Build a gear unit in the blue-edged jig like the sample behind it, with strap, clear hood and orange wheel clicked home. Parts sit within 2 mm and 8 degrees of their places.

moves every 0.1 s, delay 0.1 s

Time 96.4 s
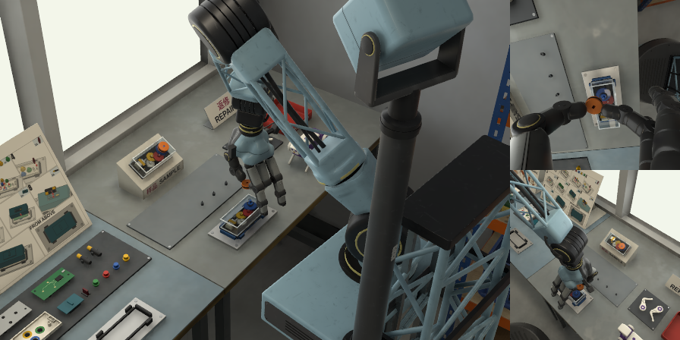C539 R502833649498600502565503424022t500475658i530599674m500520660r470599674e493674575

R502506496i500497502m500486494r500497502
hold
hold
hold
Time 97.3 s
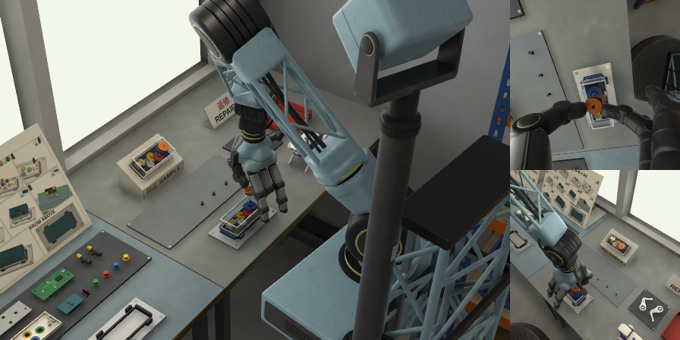C539 R502837647495600503564505424022t500475659i530595676m500520660r470595676e495674579

R500510499503498504500
R500508499
R500505500
R500503500
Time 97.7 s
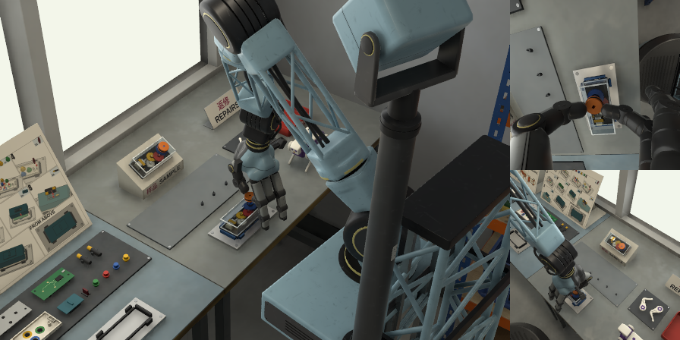C539 R503841647492600505566509425022t500475659i530595676m500520660r470595676e497673583

R500501500
hold
hold
hold
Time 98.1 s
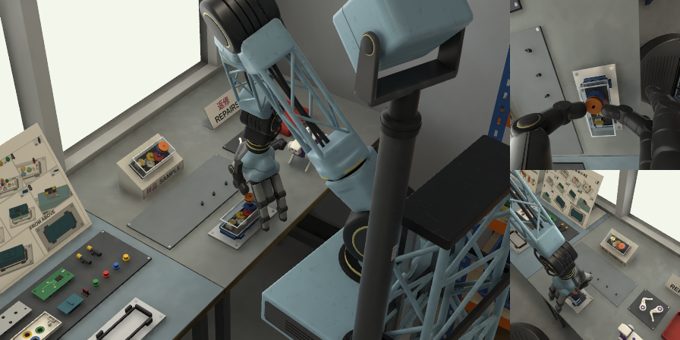C539 R502841647492600505565510425022t500475659i530595676m500520660r470595676e497674584

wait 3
R500501500
R500502500
R500502500
R500501500
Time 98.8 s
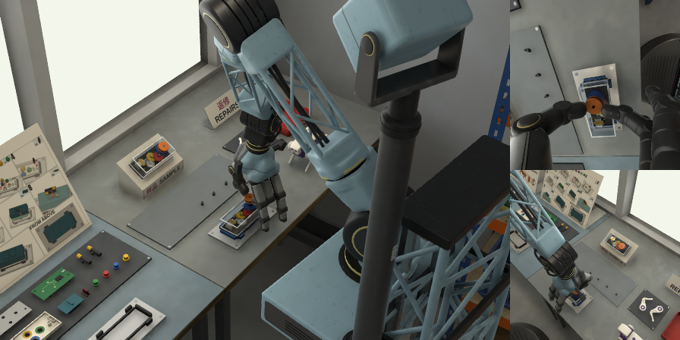C539 R502842647492600505565509425022t500475659i530595676m500520660r470595676e497674584

R500501500
R500502500
R500502500
R500502500
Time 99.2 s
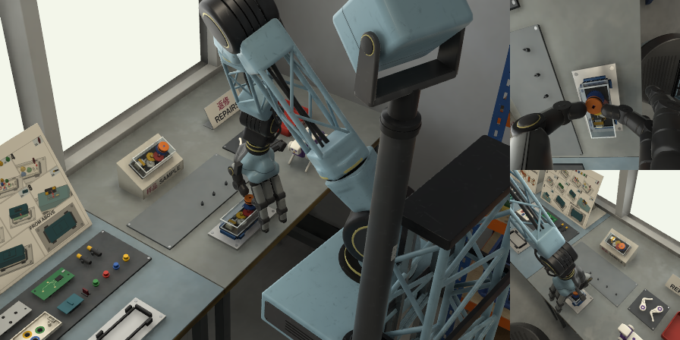C539 R502842647492600505566509425022t500475659i530595676m500520660r470595676e497674585

R500502500
R500503500
R500503500
R500502500
